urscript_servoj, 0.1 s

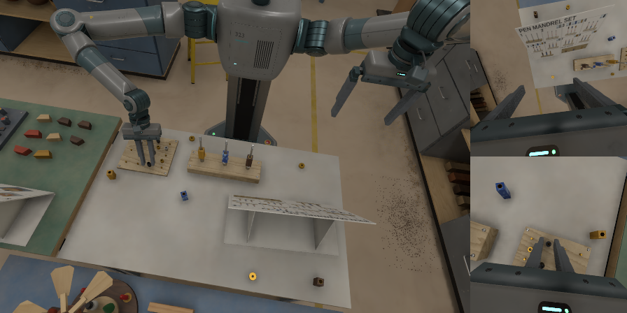R joints 100 68 -118 128 -120 59 59, 542 -345 868, 38 7 -92, 18 -98 0, 26. L joints 139 46 -107 94 -55 106 -132, 524 307 1287, 0 0 -100, 0 -100 0, 128. Torso joints 684. Base. Camera 996 14 1756, -52 -2 -85, -15 99 7
servoj([1.7377, 1.1861, -2.0667, 2.2397, -2.0962, 1.0348, 1.0362]) # right
rq_move(203) # right
servoj([2.4274, 0.8016, -1.8750, 1.6434, -0.9653, 1.8572, -2.3028]) # left
rq_move(0) # left
set_torso([0.684])
set_base([0.000, 0.000, 0.0000])

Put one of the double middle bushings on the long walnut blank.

servoj([1.7145, 1.1820, -2.0718, 2.2335, -2.1252, 1.0196, 1.0486]) # right
servoj([2.4270, 0.8026, -1.8753, 1.6454, -0.9655, 1.8564, -2.3019]) # left
set_base([0.000, 0.000, 0.0001])
